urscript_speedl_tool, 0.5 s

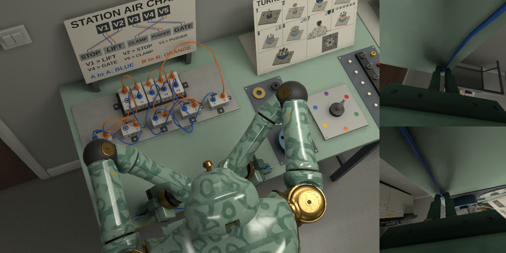R 311 1441 465, 68 69 25, -35 0 94, 12. L -113 1441 299, -68 69 -26, 36 0 -93, 12. Base. Camera 1461, 3 92 39, 100 -3 0

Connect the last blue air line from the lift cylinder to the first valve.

speedl(in_tool([0.030, 0.114, -0.158, 0.18, 0.56, 0.25]), a=5) # right
rq_move(255) # right
speedl(in_tool([-0.043, -0.076, -0.079, -0.18, 0.57, -0.25]), a=5) # left
rq_move(255) # left
set_base([0.000, 0.000, 0.000])
